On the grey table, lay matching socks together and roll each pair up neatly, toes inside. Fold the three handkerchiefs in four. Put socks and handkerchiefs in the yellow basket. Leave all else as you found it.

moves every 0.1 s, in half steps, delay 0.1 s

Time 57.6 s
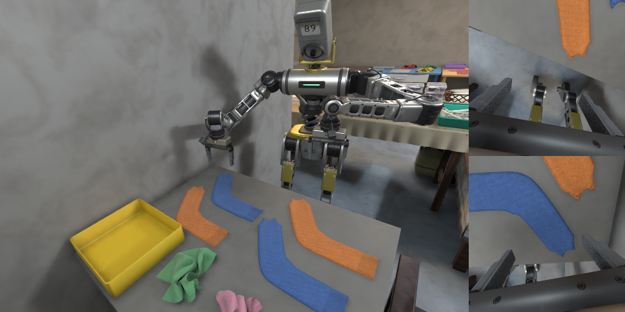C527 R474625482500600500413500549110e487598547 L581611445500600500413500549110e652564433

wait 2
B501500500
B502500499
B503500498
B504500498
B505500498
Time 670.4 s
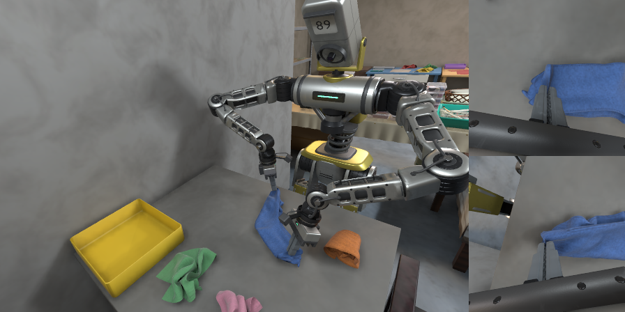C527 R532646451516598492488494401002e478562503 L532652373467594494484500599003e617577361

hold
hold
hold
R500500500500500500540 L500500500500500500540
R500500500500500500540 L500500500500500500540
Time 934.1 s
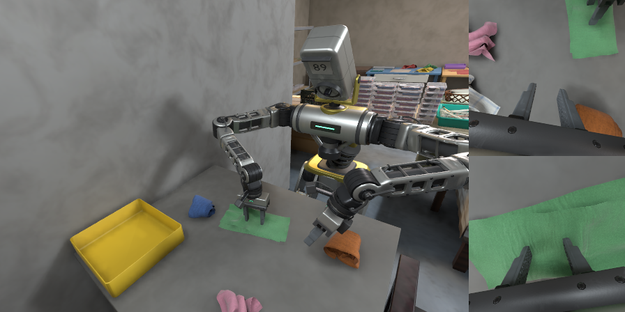C527 R507657415500600500408500540057e481582480 L543627364457589513561518577035e638569356

hold
R498506502
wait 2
R500506502502494500500
R504506500502482500500
R506506501500474500500
R508506501500470500500
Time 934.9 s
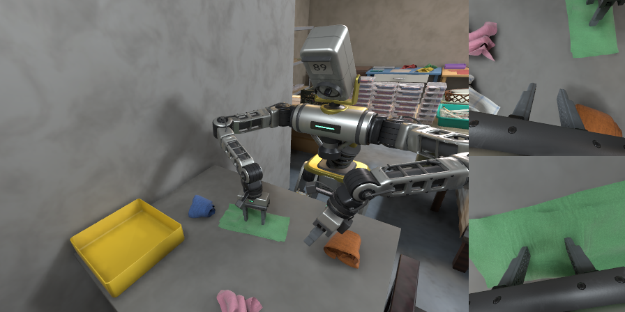C527 R507657415500600500406500535057e481582480 L543627364457589513561518577035e638569356

R510506501500470498500
R510506501502468498500
R510506501502468500500
R510506499500470500500
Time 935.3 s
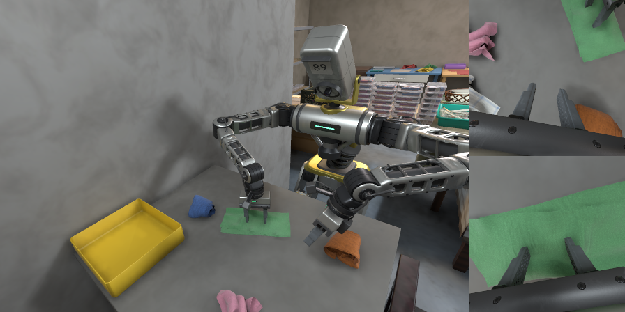C527 R509657415500600500401500514058e482582479 L543627364457589513561518577035e638569356

R510506499500470500500
R508506501500470500500
R508506501500468500500
R508506501502468500500
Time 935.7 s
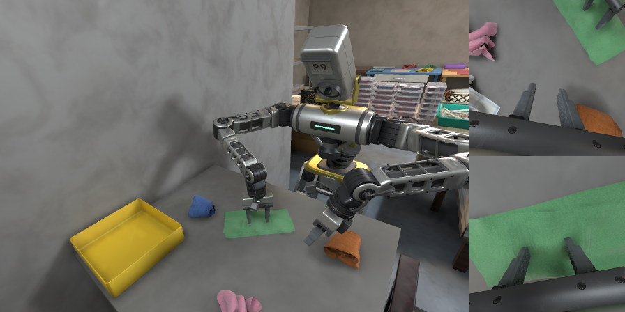C527 R511657415500600500400500492057e482582478 L543627364457589513561518577035e638569356

R510506501502470500500
R510506501500470500500
R510508501500470500500
R508506501502470500500
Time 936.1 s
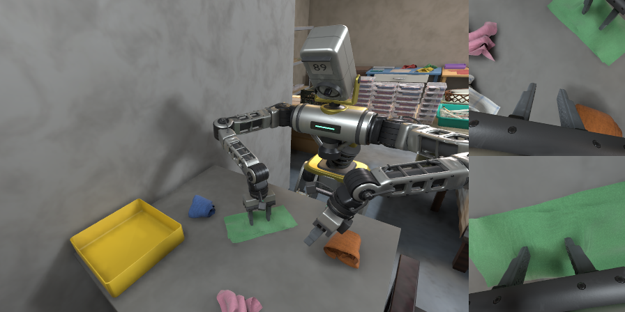C527 R512657415500600500404500471057e482582477 L543627364457589513561518577035e638569356

R508506503502468500500
R508506501500468500500
R510506501500470500500
R510506501502470500500
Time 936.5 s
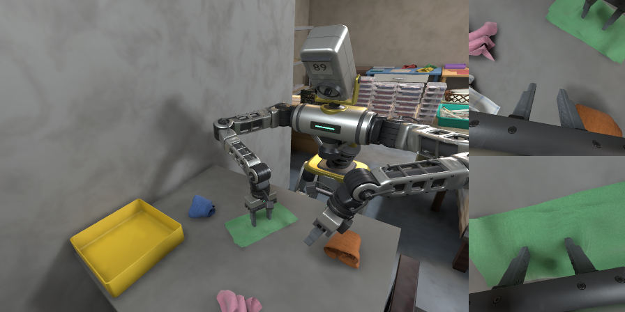C527 R514657414500600500413500450057e483583477 L543627364457589513561518577035e638569356

R508506501502470500500
R508506501500470500500
R508504501500468500500
R510504501500468500500
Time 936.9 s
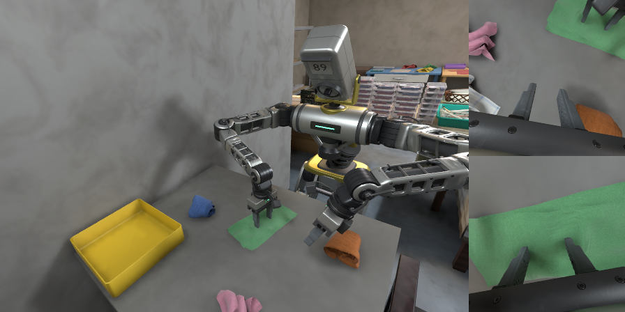C527 R516657414500600500426500433057e483583476 L543627364457589513561518577035e638569356

R508506501502476500500
R504506502502488500500
hold
hold
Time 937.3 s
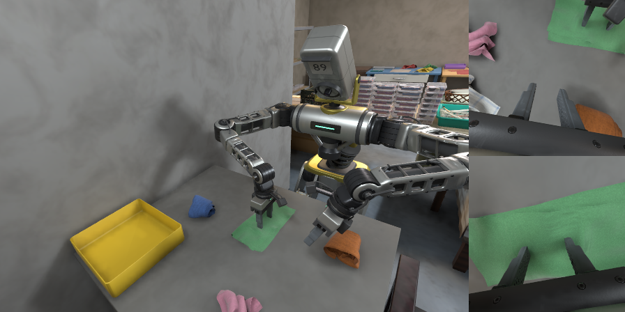C527 R517657414500600500438500422058e483583475 L543627364457589513561518577035e638569356

R500502502 L497502508502500498500
R500496502 L496504518
R500486502 L493510533503500494500
R500478502 L491514547505500490500
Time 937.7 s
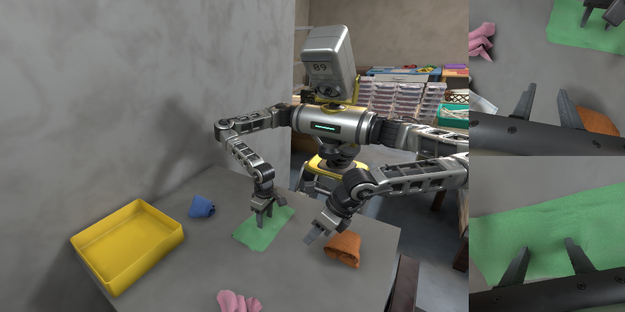C527 R517656414500600501438500422058e483583475 L543628366458590514561517577035e638569356

R498476502 L489516553505500488500e466490501
R496478502498500498500 L487516553505500490500e462488502
R494478503494500495500 L485518551505500492500
R491480505491500491500 L485520551505498492500
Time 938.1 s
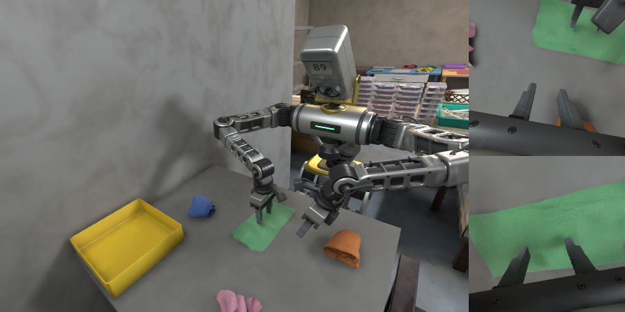C527 R517652415500600500438500422058e483581476 L540631376464592517562510578035e630568356

R485482513487500485500 L485522551505500494500
R478484520486500481500 L485522549503500494500
R467484527484500478500 L485524547
R461486530484500478500 L485528547502500496500
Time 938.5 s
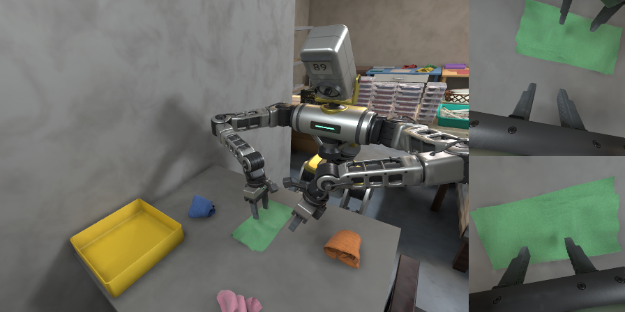C527 R513648417510599492438500422058e479581487 L537635387469593520562504578035e622568357

R454488536484500478500 L484530545503500494500e459502508
R454488538484500480500 L484528543503500494500e455500512
R463492532487500485500 L487520531
R476494520493500491500 L492514519
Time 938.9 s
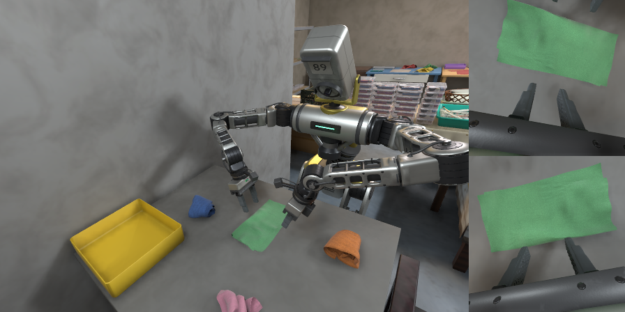C527 R504645425526595480438500422058e477583506 L534641397472594521562501578035e613569359

R487498509 L497508508
hold
R500500500500500500500
hold
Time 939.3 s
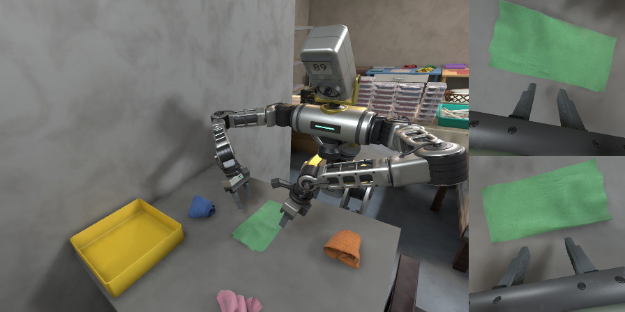C527 R501644427529593477438500422058e477584512 L533643399473594521562500578035e610570359

R502500498 L500500500500500498522
R507504495502500502500 L496502504
R511506491504500504500 L491508509496500496500
R518512484507500509500e498488464 L484516515493500491500
R524520478511500513500e499490446 L480522520491500489500
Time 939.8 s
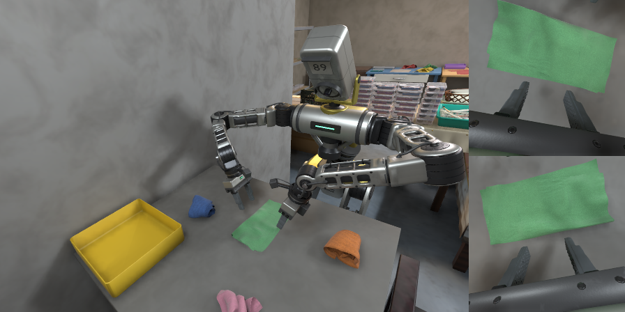C527 R502644426528593478438500422058e477584510 L532644400474594521562500578057e608570360

R522524478513500515500 L482528520491500487500
R518528484513500515500 L486530517491500487500
R511532491 L491532509
R507534495 L493532505498500498500
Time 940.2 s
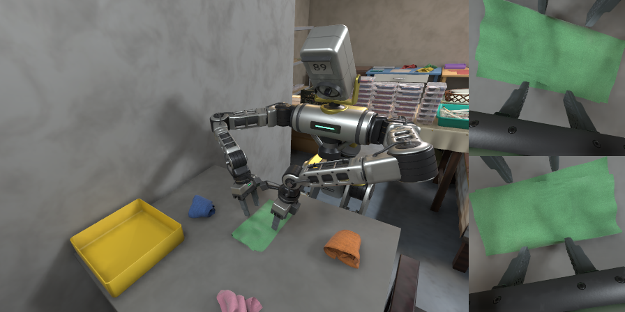C527 R506649422518597486438500422058e477583498 L528650404483598514562499578057e597570365

R504528498500500500500 L496526502
R502518500 L498516502
R500510500
L500502500
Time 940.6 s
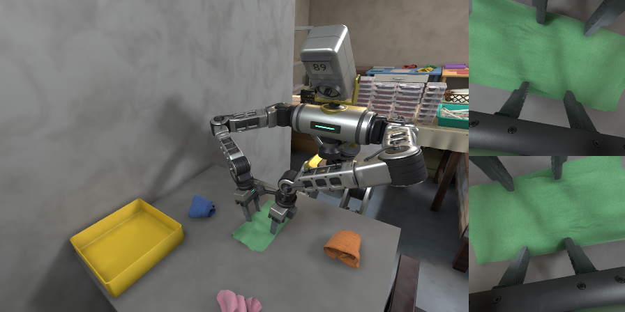C527 R507655422517598487438500422058e478586496 L527655405484598514562499578057e595574366

hold
hold
R500500500 L500502500
R500504500 L500504500
R500506500 L500504500
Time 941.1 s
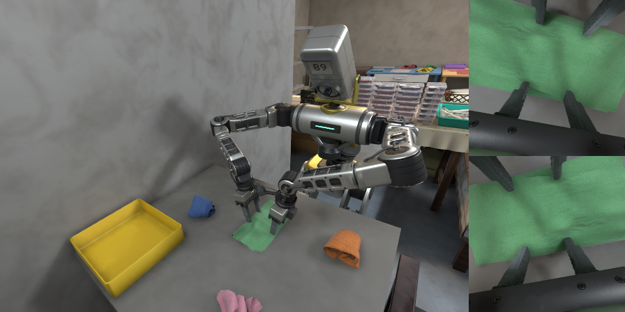C527 R507656421517598487438500422058e478586496 L527656405484598514562499578057e595574366

R500506500 L500504500
R500506500 L500504500
L500506500
R500508500
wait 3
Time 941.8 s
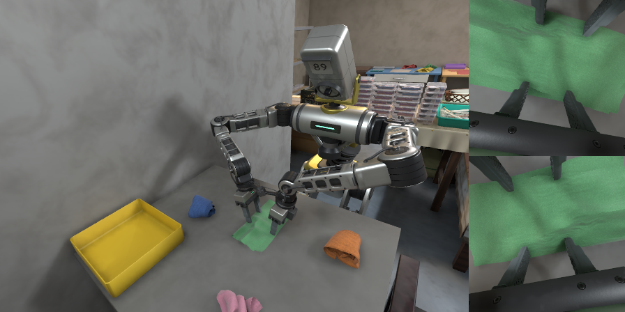C527 R507656421517598487438500422058e478586496 L527656405484598513562500578057e594574366

R500508500500500500497 L500506500500500500497
R500506500
R500506502502500500497
L500506498500500498497
